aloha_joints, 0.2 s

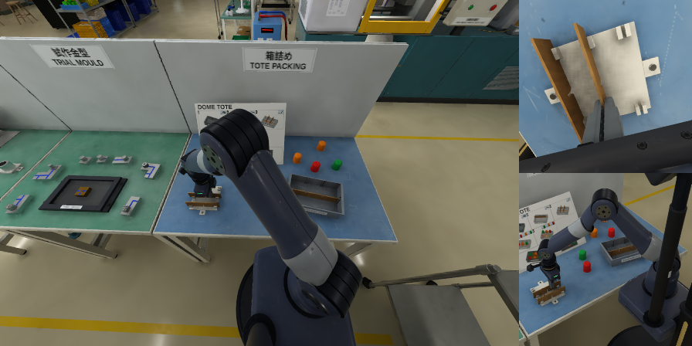R joints -50 52 78 0 50 -40, 388 390 38, 0 0 -100, 100 0 0, 2. Torso joints 497. Base. Camera 15 158 713, 59 2 -81, 3 -100 0
[-0.873, 0.909, 1.353, -0.003, 0.881, -0.693, 0.02, 0.497, 0.000, 0.000, 0.000]

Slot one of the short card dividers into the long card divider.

[-0.873, 0.896, 1.353, 0.001, 0.898, -0.696, 0.00, 0.497, 0.000, 0.000, 0.000]
